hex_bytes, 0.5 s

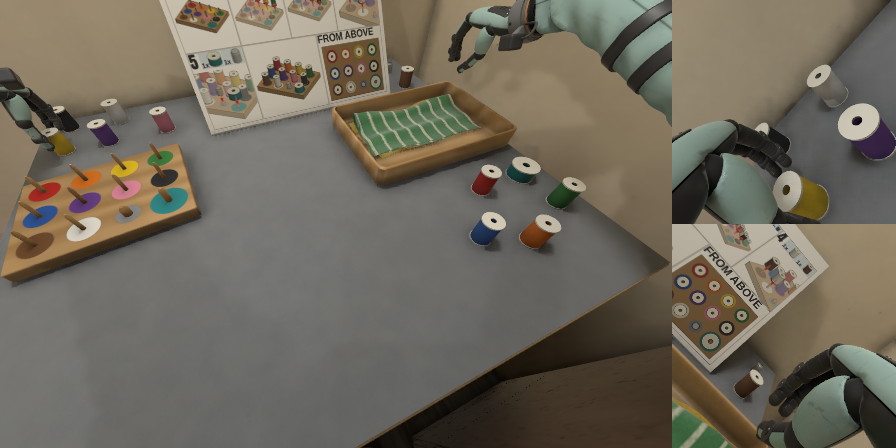R 235 207 545, -14 93 34, -38 -37 85, 14, tips 13 26 104, 17 53 105, 4 53 105. L -517 276 410, -1 100 0, 40 0 -92, 51, tips 13 -7 104, 18 -71 105, 3 -71 105. Base. Head 0 28. Camera 314, 0 80 60, 100 0 0

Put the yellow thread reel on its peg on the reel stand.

800800800800800800D2780080080080080080080080080080080782880080080075E7FE7BA8018008428007FF83E800800800800800800
